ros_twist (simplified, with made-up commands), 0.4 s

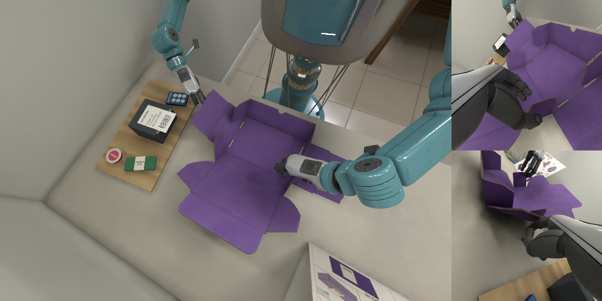R 450 -263 47, 7 16 -98, 63 76 17, 0, tips 33 78 95, 28 110 122, 5 41 64. L 564 133 99, -1 1 -100, 1 100 1, 39, tips 16 -19 124, 21 -74 125, 4 -73 125. Base. Camera 753 84 657, -28 -26 -93, -48 87 -10

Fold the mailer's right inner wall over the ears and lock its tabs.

right_twist: {linear: {x: 0.000, y: 0.000, z: 0.000}, angular: {x: 0.00, y: 0.00, z: 0.00}}
right_gripper: {position: 0.000}
right_thumb: {thumb_x: 0.000, thumb_y: 0.000, thumb_z: 0.000}
right_index: {index_x: 0.000, index_y: 0.000, index_z: 0.000}
right_middle: {middle_x: 0.000, middle_y: 0.000, middle_z: 0.000}
left_twist: {linear: {x: 0.011, y: 0.002, z: -0.046}, angular: {x: 0.00, y: 0.00, z: 0.00}}
left_gripper: {position: 0.027}
left_thumb: {thumb_x: 0.000, thumb_y: -0.012, thumb_z: 0.000}
left_index: {index_x: 0.000, index_y: 0.015, index_z: 0.000}
left_middle: {middle_x: 0.000, middle_y: 0.017, middle_z: 0.000}
cmd_vel: {linear: {x: 0.000, y: 0.000}, angular: {z: 0.000}}
